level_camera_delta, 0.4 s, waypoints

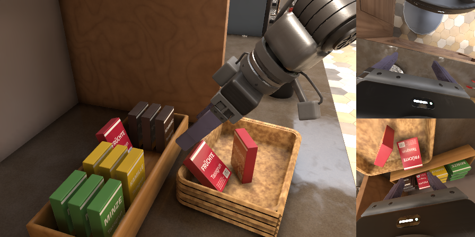R 31 278 423, -55 79 27, -45 0 -90, 74. L 626 170 -24, 0 100 0, 95 0 -31, 110. Camera 398, 0 52 85, 100 0 0

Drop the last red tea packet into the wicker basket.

R395481534499485496495 L499500501500500500500
